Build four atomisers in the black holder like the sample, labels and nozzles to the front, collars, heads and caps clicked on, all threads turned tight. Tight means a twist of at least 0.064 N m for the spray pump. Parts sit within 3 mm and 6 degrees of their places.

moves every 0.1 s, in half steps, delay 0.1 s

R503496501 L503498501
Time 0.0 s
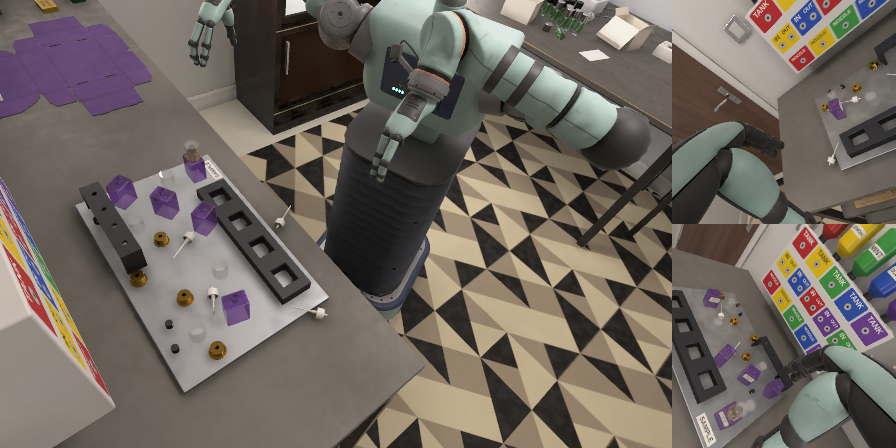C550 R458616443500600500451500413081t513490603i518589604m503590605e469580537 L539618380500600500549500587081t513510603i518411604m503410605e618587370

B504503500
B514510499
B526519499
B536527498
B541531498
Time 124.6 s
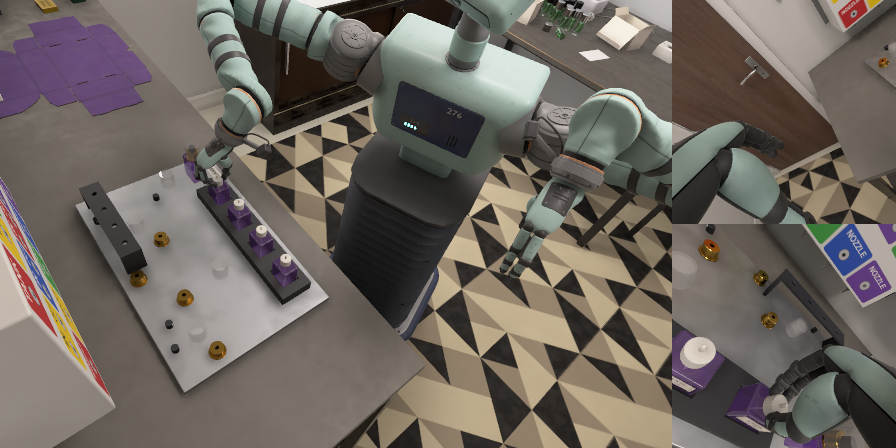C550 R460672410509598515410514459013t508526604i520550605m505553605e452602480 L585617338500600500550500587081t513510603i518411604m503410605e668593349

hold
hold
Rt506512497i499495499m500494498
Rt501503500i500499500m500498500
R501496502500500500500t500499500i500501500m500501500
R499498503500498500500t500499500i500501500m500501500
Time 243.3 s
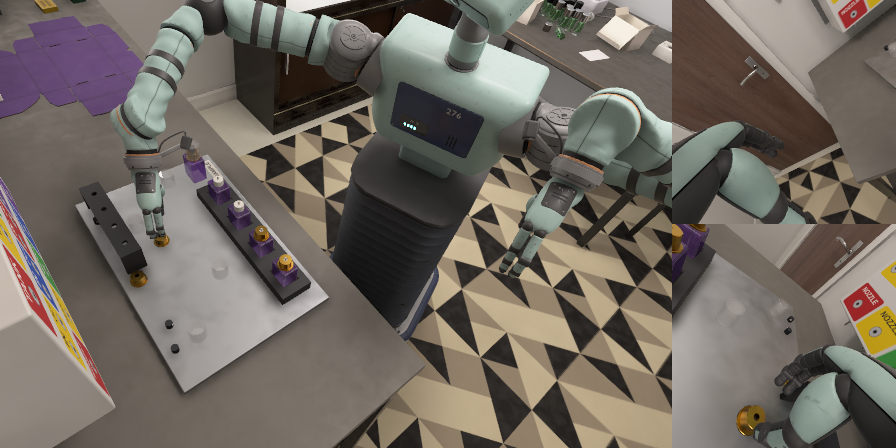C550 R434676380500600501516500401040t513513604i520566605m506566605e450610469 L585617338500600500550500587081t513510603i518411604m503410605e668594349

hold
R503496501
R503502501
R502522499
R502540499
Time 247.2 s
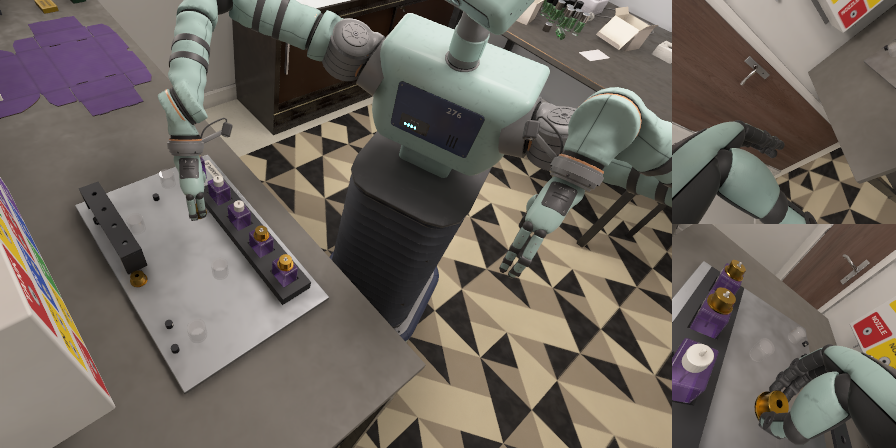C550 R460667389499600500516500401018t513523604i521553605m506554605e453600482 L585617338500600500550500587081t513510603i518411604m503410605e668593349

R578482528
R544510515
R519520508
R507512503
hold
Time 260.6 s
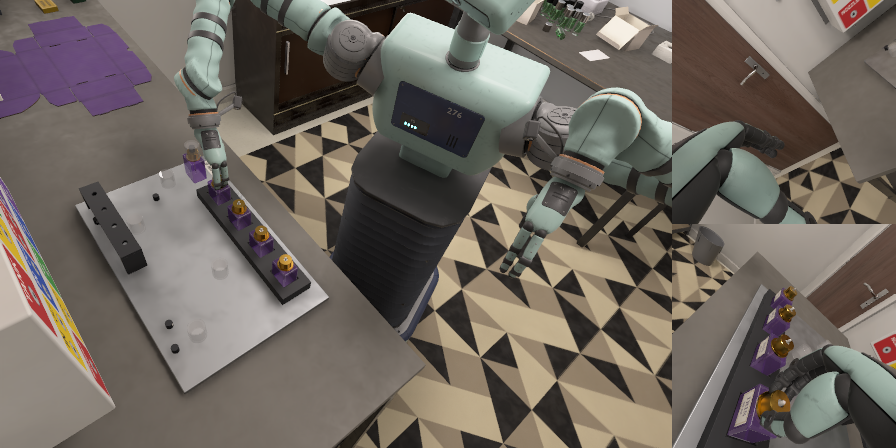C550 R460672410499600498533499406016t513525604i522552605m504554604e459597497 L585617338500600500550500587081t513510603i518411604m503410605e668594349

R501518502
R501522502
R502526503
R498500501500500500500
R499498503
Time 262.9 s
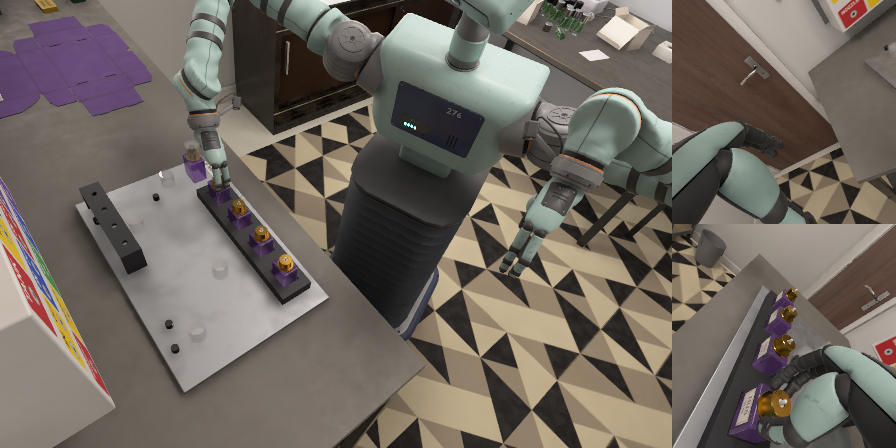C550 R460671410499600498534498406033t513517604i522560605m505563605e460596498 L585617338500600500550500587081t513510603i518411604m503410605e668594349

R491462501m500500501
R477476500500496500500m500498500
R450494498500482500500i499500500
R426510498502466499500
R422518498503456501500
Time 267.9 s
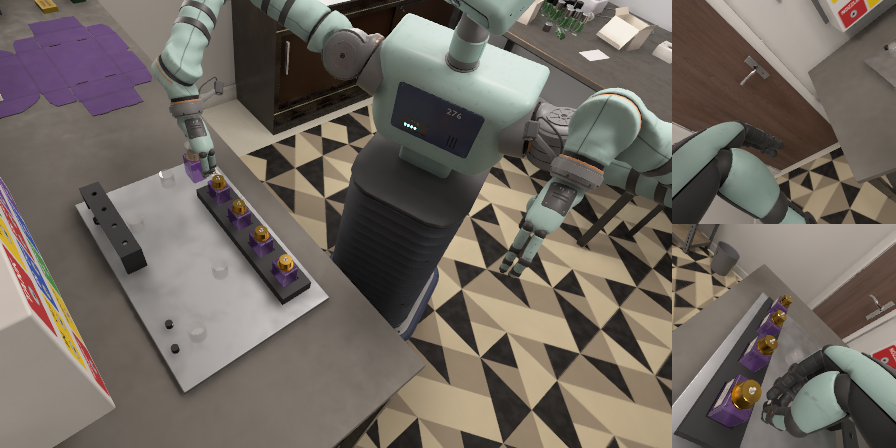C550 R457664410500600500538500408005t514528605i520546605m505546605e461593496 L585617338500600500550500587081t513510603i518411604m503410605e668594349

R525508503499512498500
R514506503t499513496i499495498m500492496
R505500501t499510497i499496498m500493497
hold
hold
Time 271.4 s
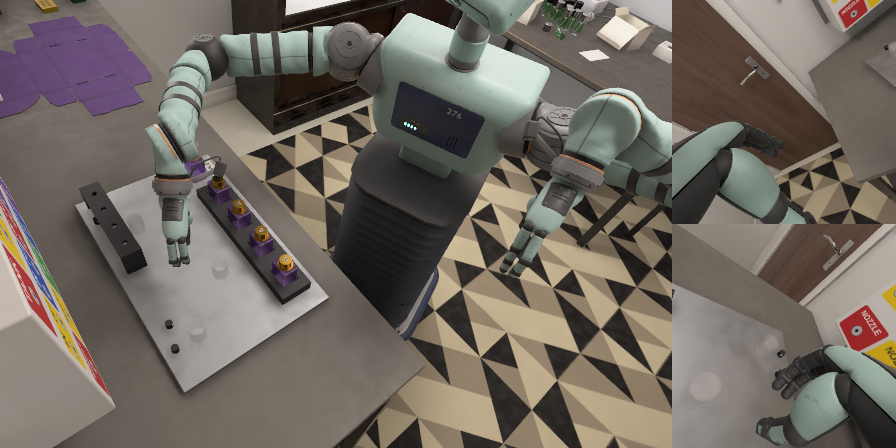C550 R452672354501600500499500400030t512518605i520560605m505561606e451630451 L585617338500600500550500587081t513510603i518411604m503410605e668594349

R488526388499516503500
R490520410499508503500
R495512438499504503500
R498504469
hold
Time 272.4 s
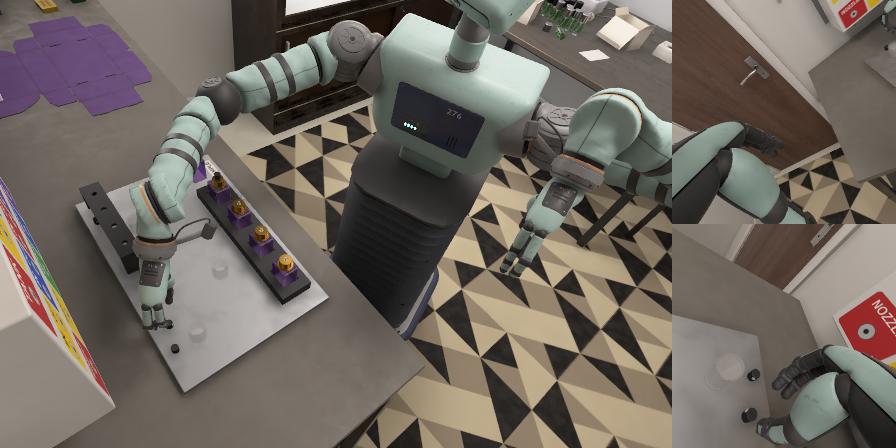C550 R449677332500600500490500400030t512518605i520560605m505561606e460634428 L585617338500600500550500587081t513510603i518411604m503410605e668594349

hold
R500498504
hold
hold
R501496502
R501500502498506501500
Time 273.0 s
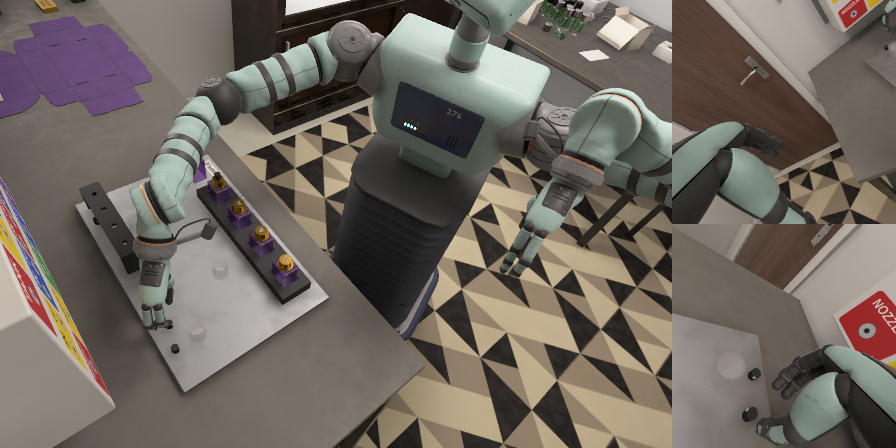C550 R449677333500600500490500400030t512518605i520560605m505561606e460634429 L585617338500600500550500587081t513510603i518411604m503410605e668594349

R503508501498518501500
R501516502500524500500
R501526502501522502500
R501534502501516502500
R502538503
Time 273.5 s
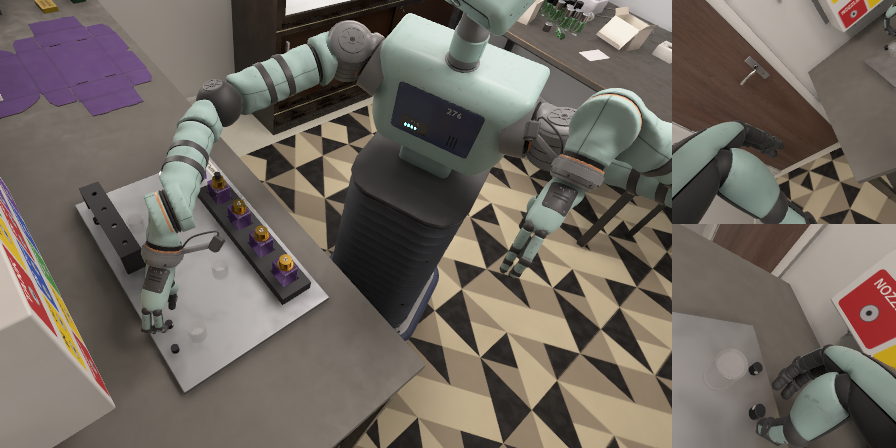C550 R449684332499600500473500404030t512518605i520560605m505561606e461636429 L585617338500600500550500587081t513510603i518411604m503410605e668594349

R502530503
R501512502
hold
R502496503
hold
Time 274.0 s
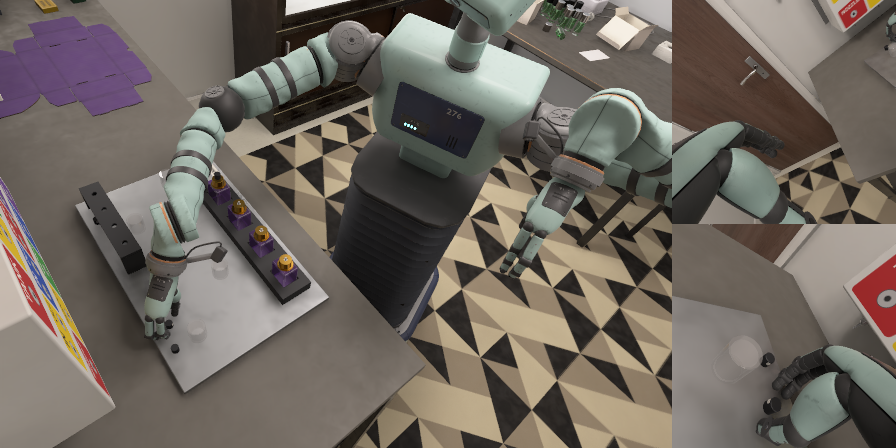C550 R449688332499600500473500404030t512518605i520560605m505561606e461638428 L585617338500600500550500587081t513510603i518411604m503410605e668594349

hold
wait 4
R501496502499500498500t500506500i500494500m500494500
hold
Rt500506500i500494500m500494500
Rt500505500i500494500m500494500
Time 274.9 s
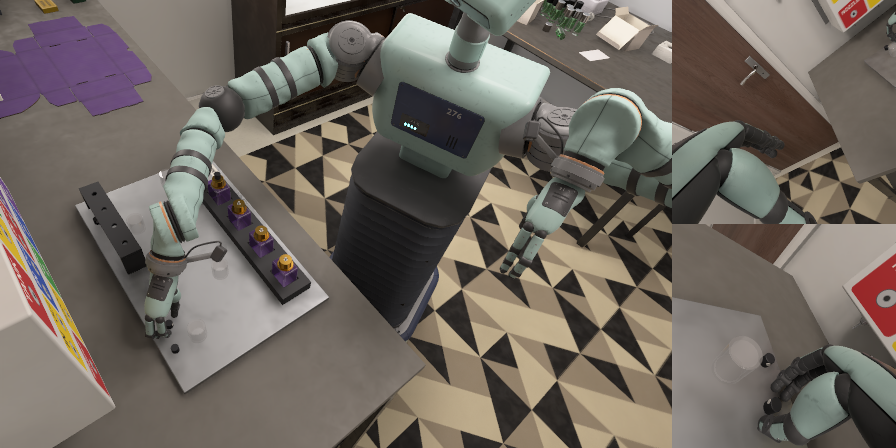C550 R449688332500600500473500404020t513523605i520555606m505556606e461638429 L585617338500600500550500587081t513510603i518411604m503410605e668594349

Rt500505500i500494500m500494500
Rt500505500i500494500m500494500
Rt500505500i500494500m500493500
Rt500502500i500493500m500493499
Rt500504499i499497499m500497498
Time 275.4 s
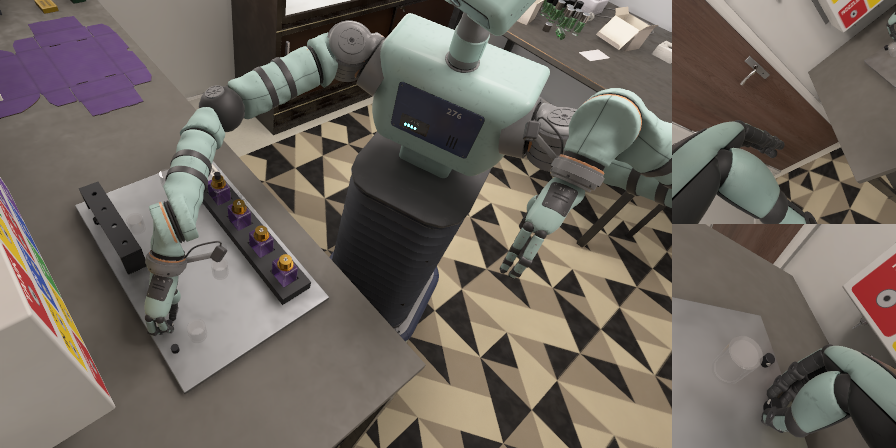C550 R449688332500600500473500404008t513528605i521547606m505548607e461638429 L585617338500600500550500587081t513510603i518411604m503410605e668594349

Rt501511497i498497498m500496497
Rt502517494i498495497m500494496
R499494503t502519493i499495497m499493496
R500476504t502513496i500498498m499495498
R505458504i499498498
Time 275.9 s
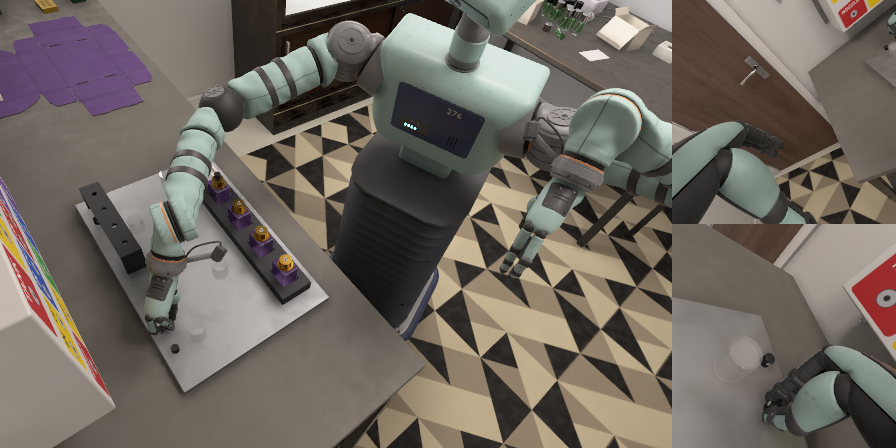C550 R449687332500600500473500404004t512529605i520544606m505548606e461638429 L585617338500600500550500587081t513510603i518411604m503410605e668594349

R521460511501498502500i499498498m500494497
R539470523501494502500i499498498e486482520
R563468539500484500500t502513495i499497497
R584458550499474498500t502515495
R595454557499464498500t502515494i499494496m500493496
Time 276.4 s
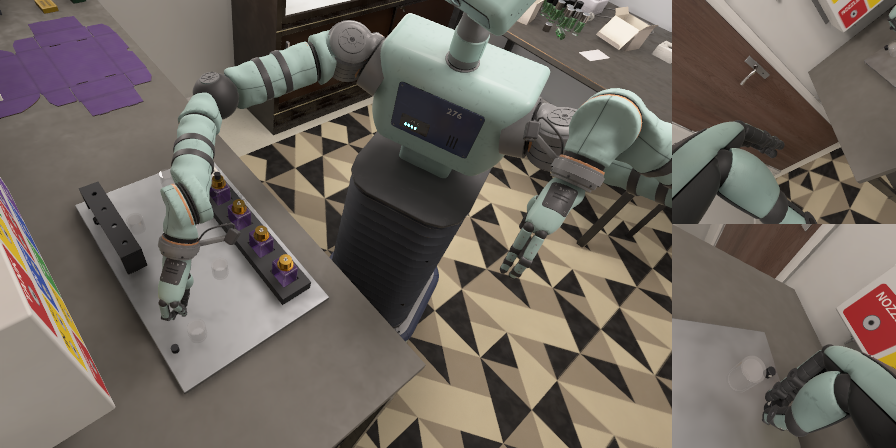C550 R457679337499600500479500402005t513529605i520545606m505548606e457633434 L585617338500600500550500587081t513510603i518411604m503410605e668594349

R598450558502452499500t501515495i498493497m500492496
R600452557502444499500
R601454556501440497500m499491496
R601460558502444496500
R594470555501450497500
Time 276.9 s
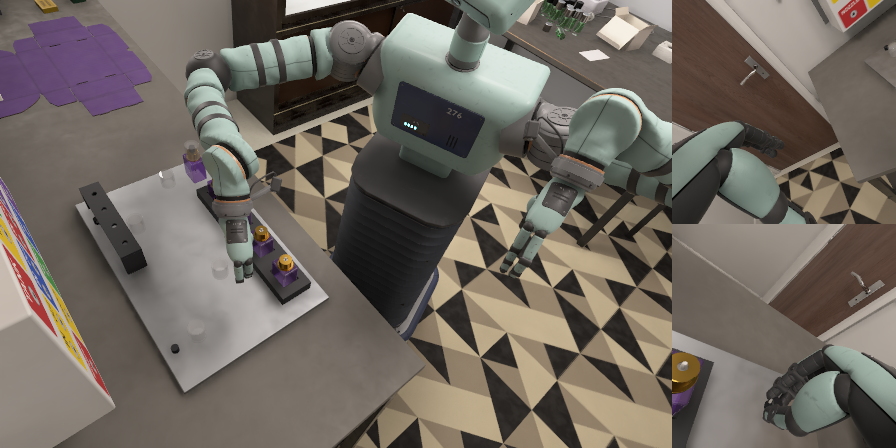C550 R484667352499600499523499403005t513530604i520546606m505548606e453628444 L585617338500600500550500587081t513510603i518411604m503410605e668594349

R571492541501464497500
R543508525502480499500
R522510513502490499500
hold
hold
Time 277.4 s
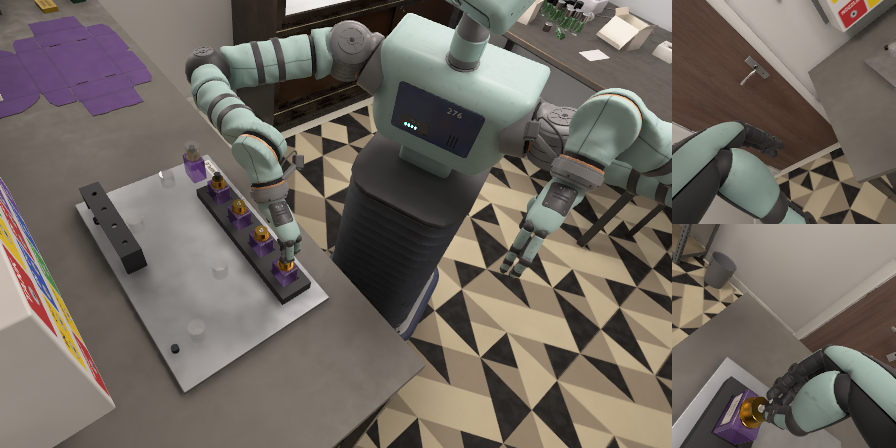C550 R500665361500600500549500413005t513530604i520546606m505548606e452629445 L585617338500600500550500587081t513510603i518411604m503410605e668594349

hold
R502496503496500498500
R503498505492500495500
R500500504492500495500
R499504503
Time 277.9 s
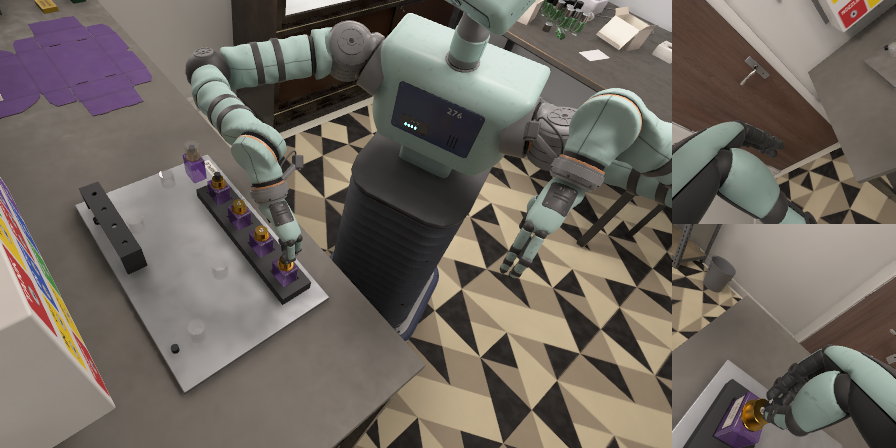C550 R500666361502600497549496413005t513530604i520546606m505548606e452630447 L585617338500600500550500587081t513510603i518411604m503410605e668594349

R501508502
R501508502
R501504502
hold
hold
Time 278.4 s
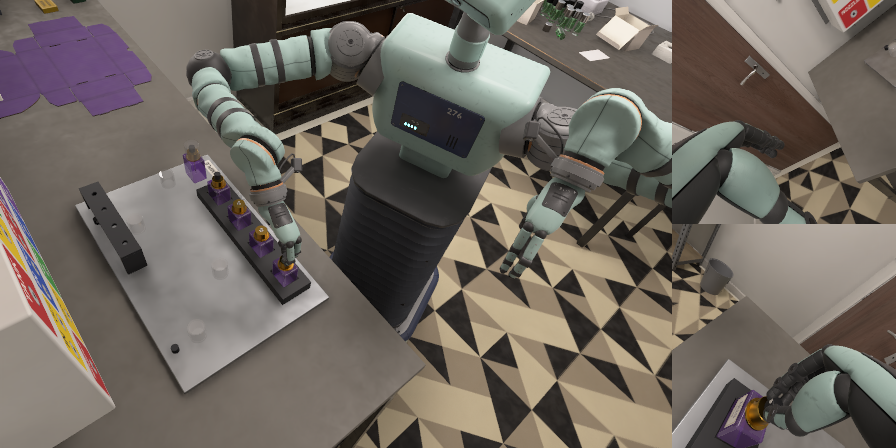C550 R500668361503600496549495413005t513530604i520546606m505548606e452631447 L585617338500600500550500587081t513510603i518411604m503410605e668594349

Rt500509497i499495498m500495498
Rt500502500i500499500m500499500
R499496503500498500500t500499500i500501500m500501500
Rt500499500i500502500m500501500
Rt500498500i500502500m500502500
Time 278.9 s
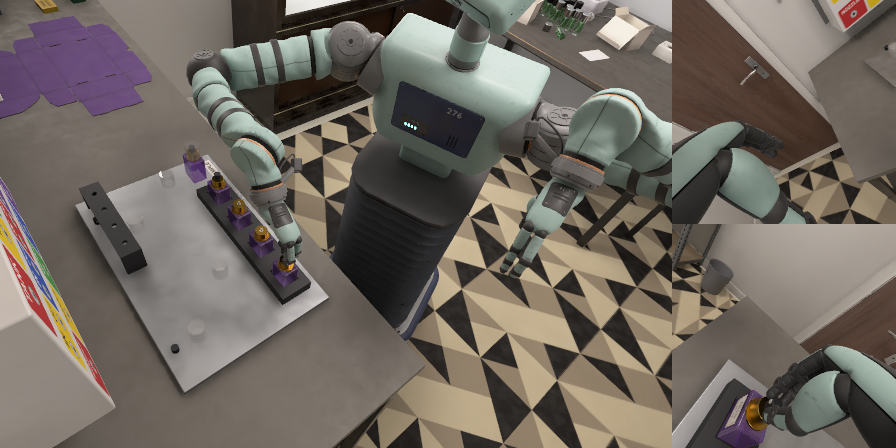C550 R500667361503600496550495413008t512528605i520548606m505550606e452631447 L585617338500600500550500587081t513510603i518411604m503410605e668594349

R501494502t500498500i500502500m500502500
R501478502t500494499i500508499m500507499
R498462501500502500500t500491499i500512499m500510499
R486468488500504500500i500510500
R465484470500506500500t500495500i500505500m501504500
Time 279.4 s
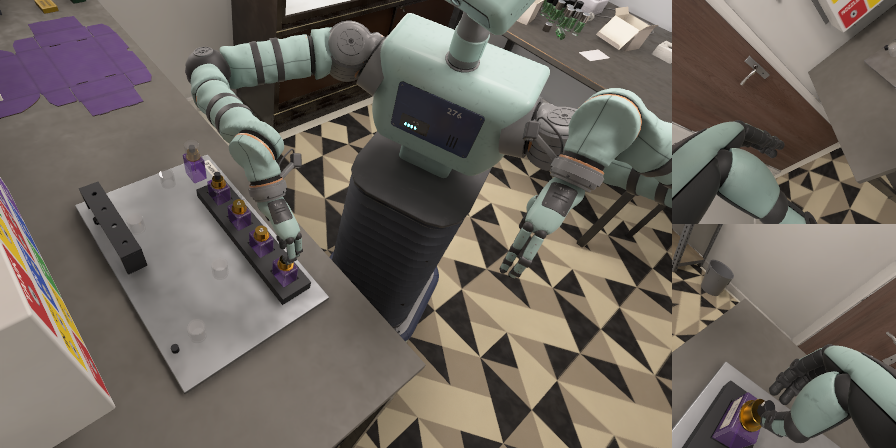C550 R499663361503600496549495413024t512521604i520557605m505558605e452628446 L585617338500600500550500587081t513510603i518411604m503410605e668594349

R441502449500512500500
R425512433501522502500
R419522427502532503500
R415528425502538503500
R415530425502542503500
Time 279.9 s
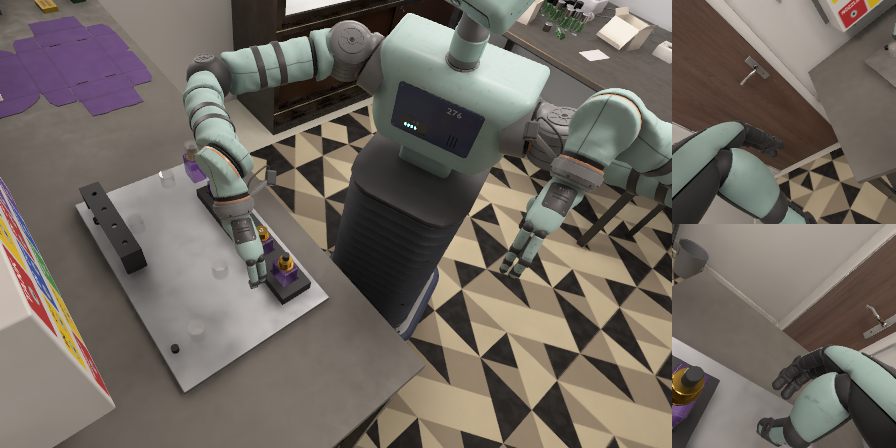C550 R483665346502600497534497406030t512518604i520560605m505560605e454630439 L585617338500600500550500587081t513510603i518411604m503410605e668594349

R416532427502540503500
R416532427501534502500
R421530431501526502500
R438524448499516503500
R459516466499508503500
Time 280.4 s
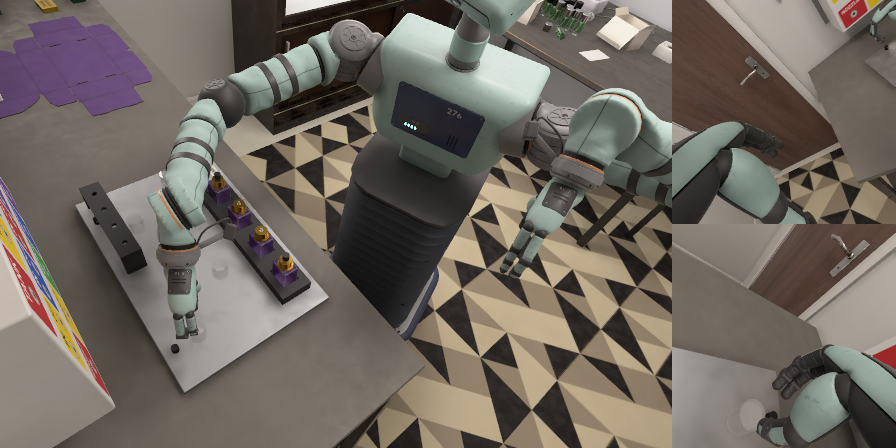C550 R459675325502600501502501400030t512518604i520560605m506560605e466632419 L585617338500600500550500587081t513510603i518411604m503410605e668594349

R479506485
R495500496
R501498502
hold
hold
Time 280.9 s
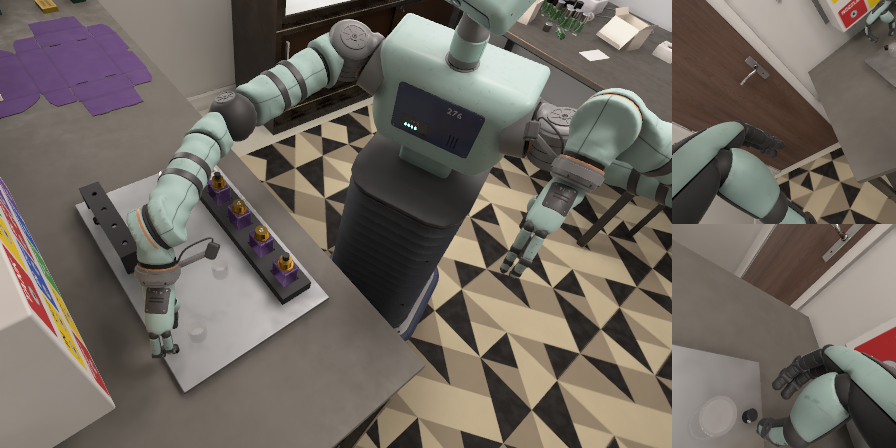C550 R455677321501600501500501400030t512518604i520560605m506560605e469632416 L585617338500600500550500587081t513510603i518411604m503410605e669594349

hold
R502520503498500501500
R500542504
R499548503
R501542502
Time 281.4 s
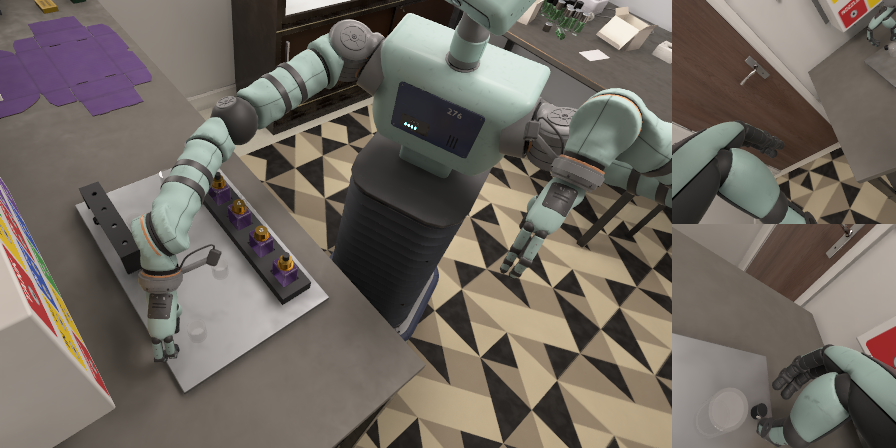C550 R454685321500600500500500400030t512518604i520560605m506560605e471636415 L585617338500600500550500587081t513510603i518411604m503410605e669594349

R502524503
hold
hold
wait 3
Rt501505500i500496500m500495500
R502498503
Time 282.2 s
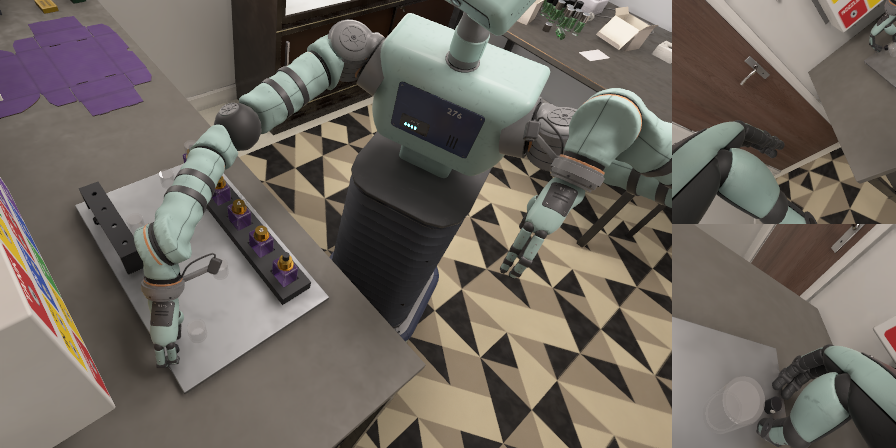C550 R454688321500600500500500400029t512518604i520560605m506560605e471638415 L585617338500600500550500587081t513510603i518411604m503410605e668594349

Ri500496500m500495500
R502496503t500504500i500496500m500495500
Ri500496500m500495500
Rt500503500i500496500m500495500
Rt500503500i500496500m500495500
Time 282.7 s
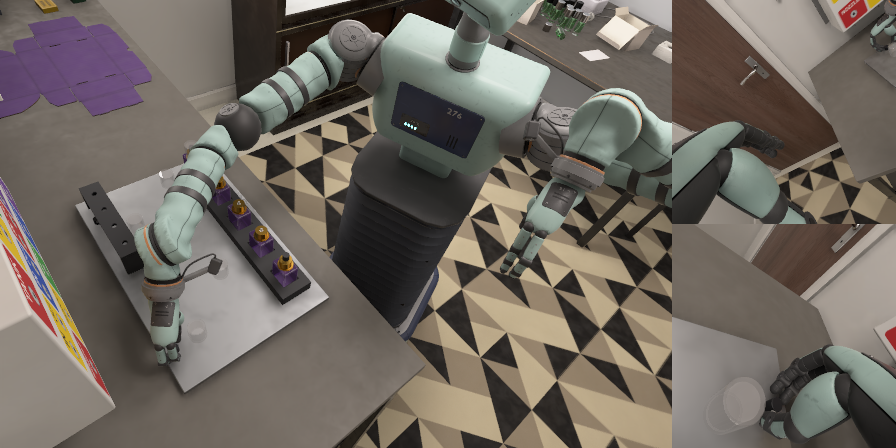C550 R455688321500600500500500400015t513525604i520553605m506552605e471638415 L585617338500600500550500587081t513510603i518411604m503410605e668594349

Rt500503500i500496500m500495500
Rt500504500i500495500m500495500
Rt500499500i500495500m500499500
Ri500495500
R500494504i500495500
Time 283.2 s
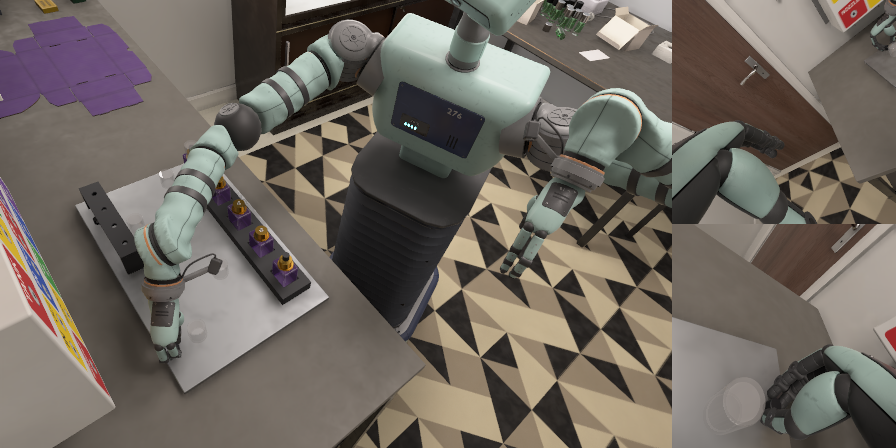C550 R455688321500600500500500400009t513526605i520548605m506547606e471638415 L585617338500600500550500587081t513510603i518411604m503410605e668594349

R500474504t500507498i499499499m500496498
R501454506500502500500t501513497i499498498m499494497
R512446523500508500500t501509498i499499499m499496499
R524448544500516500500t501509498i499497499m500495498e452476552
R532454560500524500500t500509497i499496498
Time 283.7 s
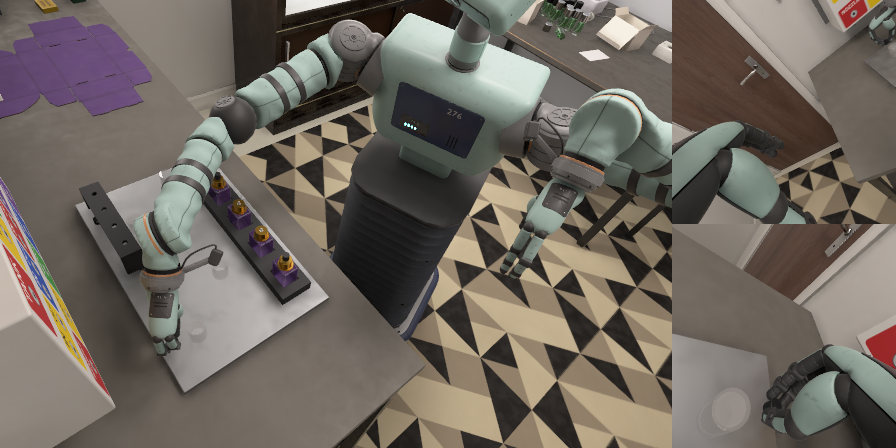C550 R456679324500600500495500400006t513528604i520547605m505547606e464633422 L585617338500600500550500587081t513510603i518411604m503410605e669594349

R538458571500532500500t500510497i499495498m500493497
R544462576500540500500t500512497i499494498
R547464582502546499500t500513496m499492496
R551464588501552497500t500514496i498494498
R555466595502558499500t500514495
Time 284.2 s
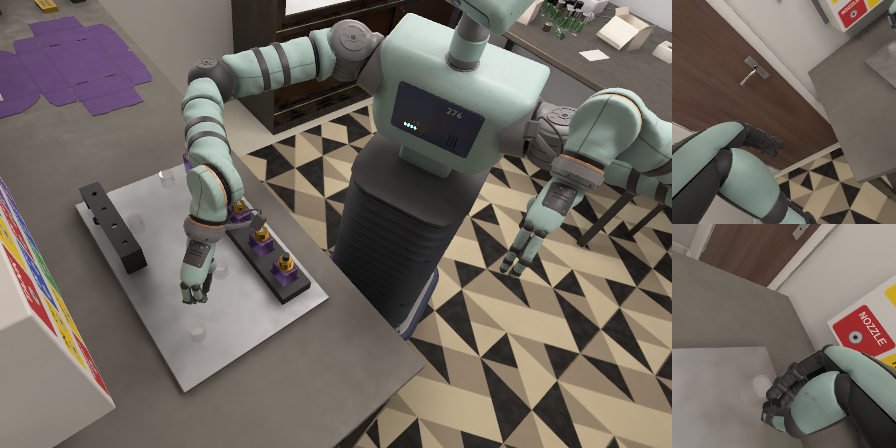C550 R467669344499600499460499408005t514528604i521546605m506546606e454625438 L585617338500600500550500587081t513510603i518411604m503410605e668594349

R555470600502560499500
R554476598502560499500
R553482596502554499500
R552490590503546498500
R540504570504532500500
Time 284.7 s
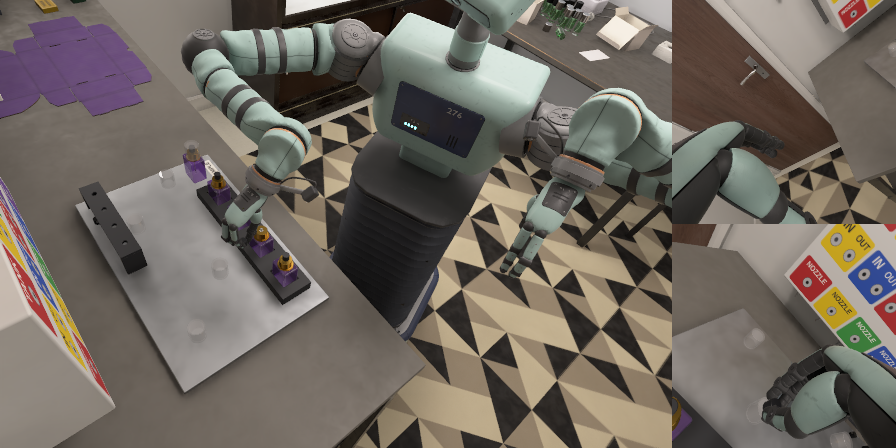C550 R482663369500600499420499440005t514529604i520546605m506546606e453614441 L585617338500600500550500587081t513510603i518411604m503410605e668594349

R525516546503520501500
R512512523
hold
hold
hold
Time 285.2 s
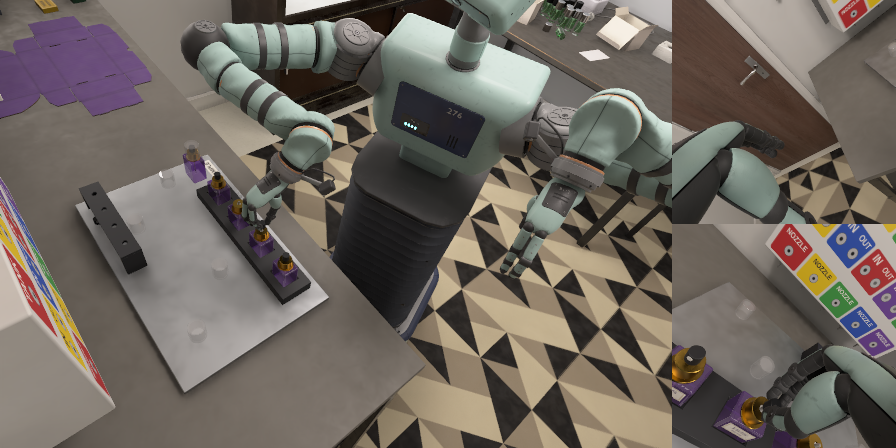C550 R487666378499600500413499451005t514529604i520546605m506546606e453612440 L585617338500600500550500587081t513510603i518411604m503410605e668594349

hold
R501498502498500504500
R503500501495500508500
R503504501494500506500
R501506502
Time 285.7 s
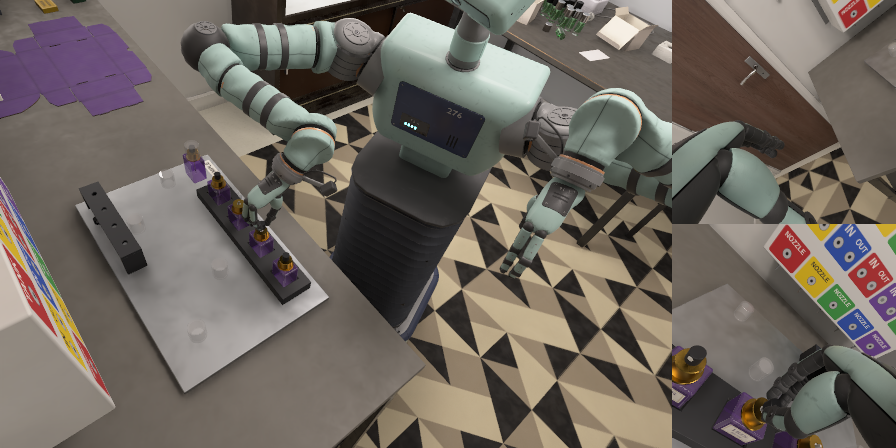C550 R487666377496600497413495451005t514529604i520546605m506546606e454613439 L585617338500600500550500587081t513510603i518411604m503410605e668594349

R499508503500500500500
hold
Rt499513495m499491495
hold
hold
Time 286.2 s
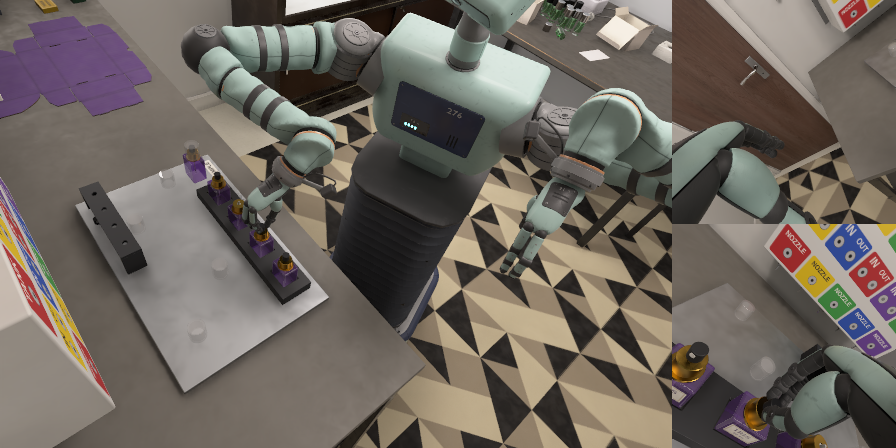C550 R487668377496600497413495451005t513528604i520546605m506546606e454613439 L585617338500600500550500587081t513510603i518411604m503410605e668594349

Rt500507498i499497499m499495498
Rt501500500i500501500m500500501
R501498502500498500500t500499500m500501500
Rt500499500i500502500m500502500
Rt500498500i500502500m500502499
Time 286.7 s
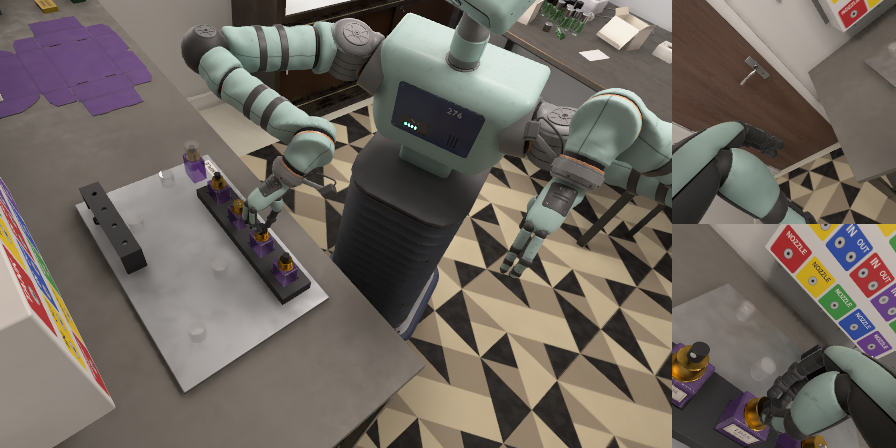C550 R487668377496600497413495450009t514527604i520548605m505548606e454614439 L585617338500600500550500587081t513510603i518411604m503410605e668594349

R501494502t500497500i500503500m500503500
R501474502t499492500i500511499m500512499
R501452502500502500500t499494500i500509500m500510500
R502446503t499497500m500506500
R502452503
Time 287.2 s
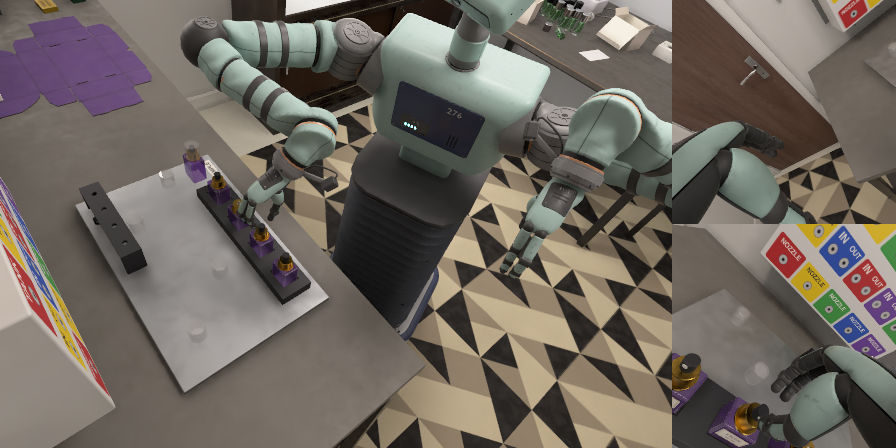C550 R487660377496600497413495451026t513520604i520558605m505558605e454608440 L585617338500600500550500587081t513510603i518411604m503410605e668594349

R499470503
hold
hold
R501498502
hold
Rt500497501i500505501m500497498
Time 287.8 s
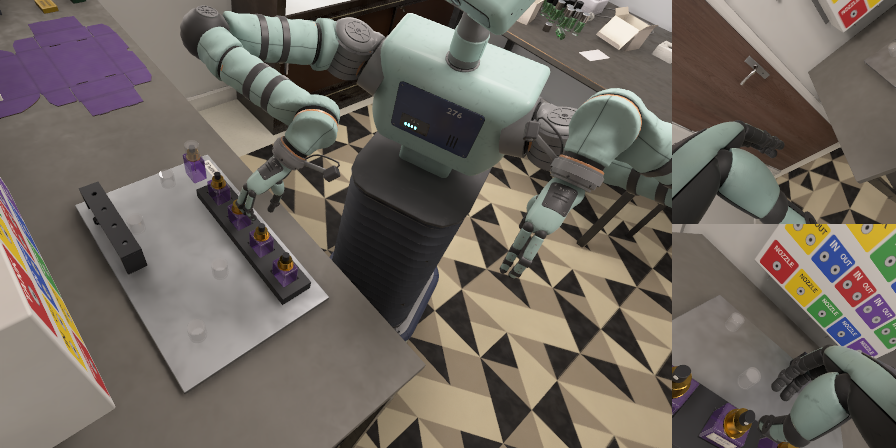C550 R487656377496600498413495451026t513520604i520558605m505558605e454606440 L585617338500600500550500587081t513510603i518411604m503410605e668594349

Rt500488502i498515502m499486488
Rt500477501i496524500m499480474
Rt500474498i495524497m500482467
Rt500481497i494516497m501493474
Rm501500484
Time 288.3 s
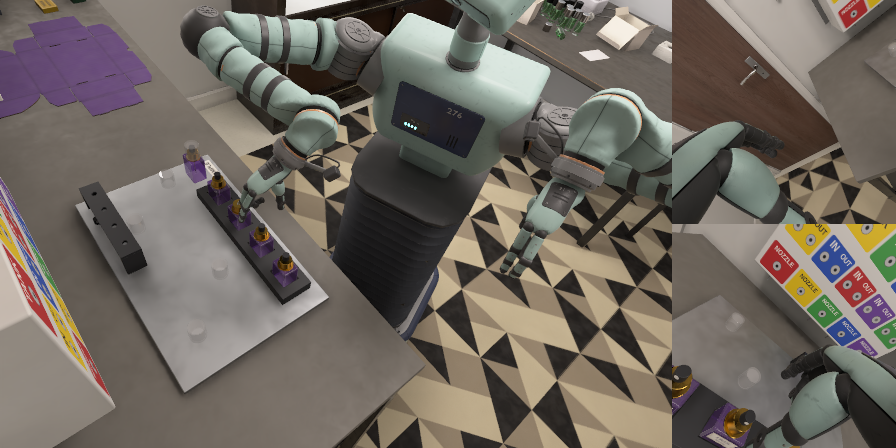C550 R487656377496600498413495451052t512496605i516584605m505537575e454606440 L585617338500600500550500587081t513510603i518411604m503410605e668594349

Ri498503499m500500492
Rm500499496
Rm500499498
hold
Re498528497
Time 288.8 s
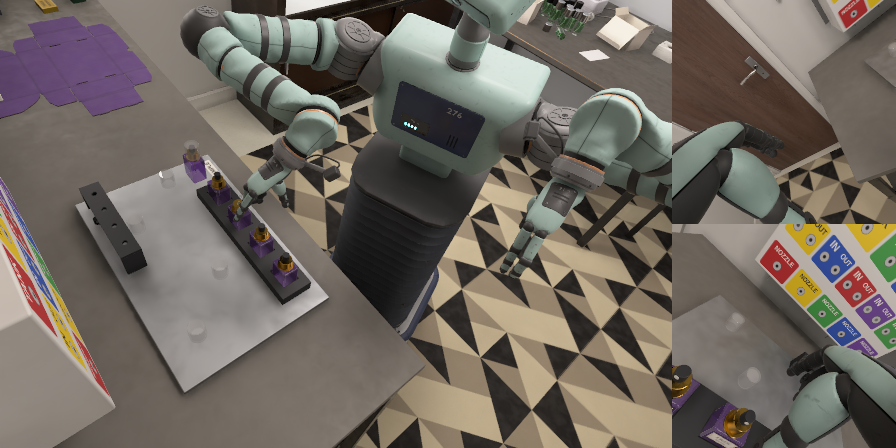C550 R487656377496600498413495451060t512490603i513589604m505536563e454606440 L585617338500600500550500587081t513510603i518411604m503410605e668594349

Re495552496
Re497562495
Re499562494
R486496508501494502500t500505501i500490502e496558512
R461494521508484505500t500510501i500484502e486550546
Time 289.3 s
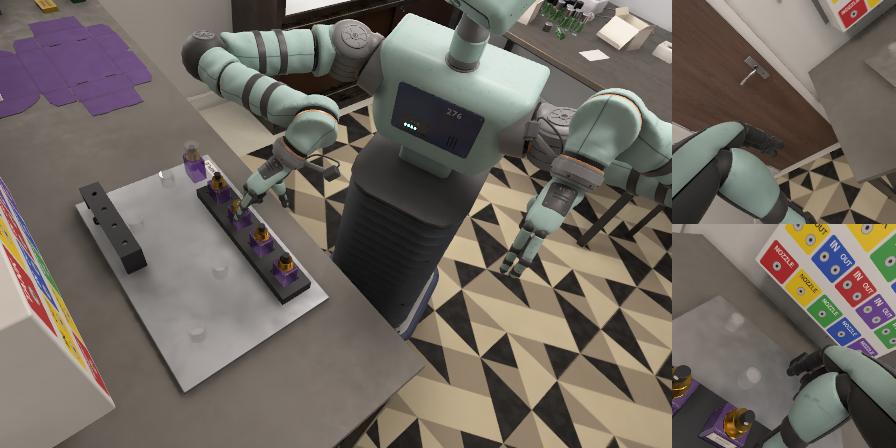C550 R486656378496600498414496449058t512491604i513587604m505536563e453620441 L585617338500600500550500587081t513510603i518411604m503410605e668594349

R439494534514470508500t500513501i500485501e483548573
R428500543522454513500t500512500i500489500e486554585
R429504545526444517500t500511500i500490500e492552584
R437506538526442519500t500511500i500489500
R445508533523440523500t500512500i500494500
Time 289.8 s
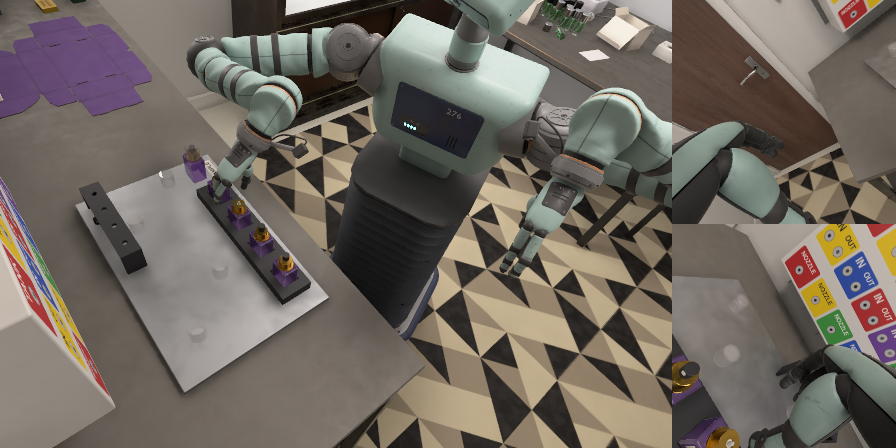C550 R467657388482597513443500418029t512509605i513566606m505536563e450633463 L585617338500600500550500587081t513510603i518411604m503410605e668594349

R450508533521440527500t500509500i500495500
R451510532518440529500t500501499i500495499m500500499
R453510531516440530500t500499500i500497500e514530566
R452512529514440531500t500499500
R450516530511440533500t501507499i501494499 L501498502
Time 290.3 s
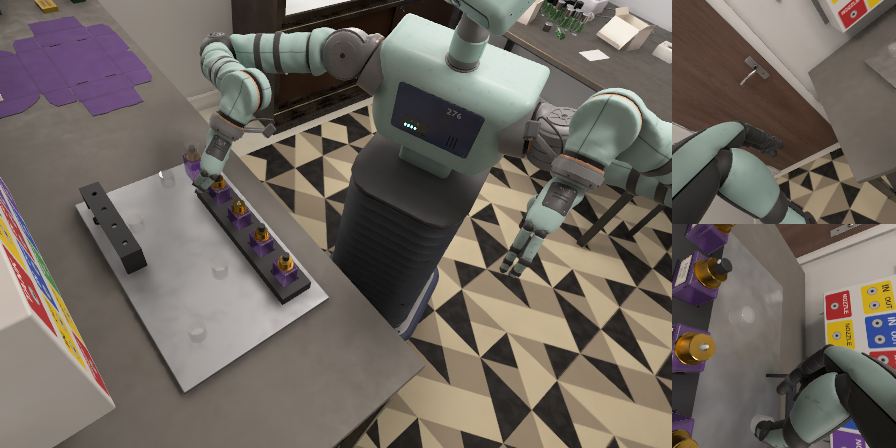C550 R452660396450586508495507400021t512515604i513560606m505536562e453640483 L585617338500600500550500587081t513510603i518411604m503410605e668594349

R449520528506440534500t500502500i499500500m500500501
R447522528502440534500t500502500i499501500e537542573
R444524527499440533500e543546567
R437528527495440534500i500501500e545542559
R426538524492442533500e539536545
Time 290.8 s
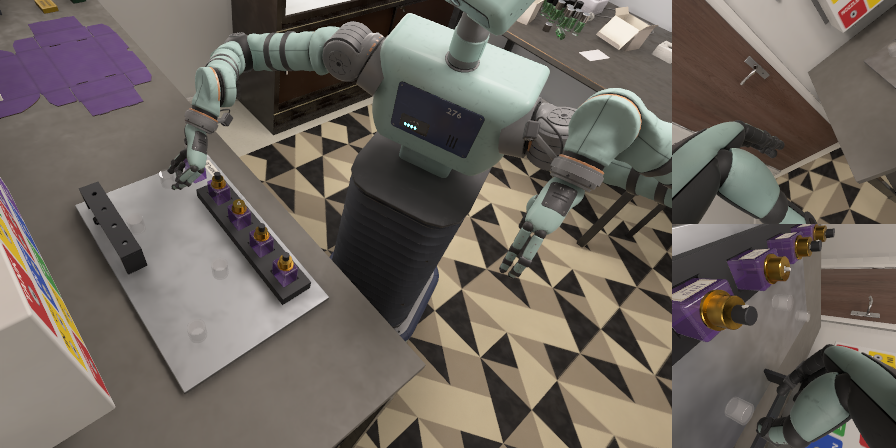C550 R436666402431567474547514413017t513518604i512560605m505536563e463650502 L585617338500600500550500587081t513510603i518411604m503410605e668594349

R413550518488444531500e527538518
R407560505488452526500e516546484
R407566489491466520500e504552449
R426564477494478513500e497546434
R454548474498488508500
